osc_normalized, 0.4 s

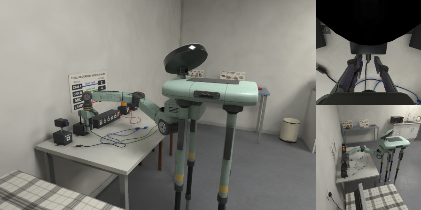R 830 49 55, 0 0 -100, 1 -100 0, 32. Base. Camera -160 1100 598, 38 -89 -25, -92 -40 2

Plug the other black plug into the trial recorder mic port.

[-0.197, 0.298, 0.244, 0.002, 0.004, 0.349, 0.40, 0.000, 0.000, 0.000]
